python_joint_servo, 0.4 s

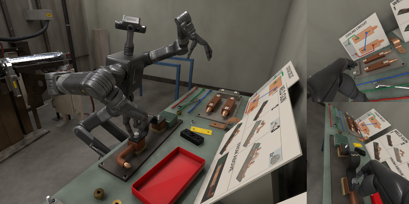R joints 75 108 -56 84 126 -79 -54, 334 -600 82, 0 0 -100, 84 54 0, 7, tips 16 31 125, 15 61 126, 7 45 63, -10 43 56, -22 41 51. L joints 119 3 -60 79 66 -114 66, 502 -45 267, 0 0 -100, -100 0 0, 96, tips 15 12 123, 21 -106 124, 4 -106 125, -13 -107 122, -28 -104 102. Torso joints 182. Base. Camera 538 -1095 437, -25 88 -40, 96 28 1
right.servo_j([1.303, 1.883, -0.975, 1.460, 2.202, -1.377, -0.948])
right.gripper.move(0.007)
right.move_thumb(0.016, 0.031, 0.125)
right.move_index(0.015, 0.061, 0.126)
right.move_middle(0.007, 0.045, 0.063)
right.move_ring(-0.010, 0.043, 0.056)
right.move_little(-0.022, 0.041, 0.051)
left.servo_j([2.079, 0.052, -1.041, 1.383, 1.144, -1.988, 1.159])
left.gripper.move(0.096)
left.move_thumb(0.015, 0.012, 0.123)
left.move_index(0.021, -0.106, 0.124)
left.move_middle(0.004, -0.106, 0.125)
left.move_ring(-0.013, -0.107, 0.122)
left.move_little(-0.028, -0.104, 0.102)
torso.move(0.182)
base.move(0.000, 0.000, 0.000)

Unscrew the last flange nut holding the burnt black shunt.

right.servo_j([1.290, 1.937, -0.992, 1.536, 2.174, -1.266, -0.798])
right.gripper.move(0.014)
right.move_thumb(0.016, 0.028, 0.125)
right.move_index(0.015, 0.067, 0.126)
right.move_middle(0.007, 0.045, 0.066)
right.move_ring(-0.010, 0.042, 0.059)
right.move_little(-0.021, 0.039, 0.054)
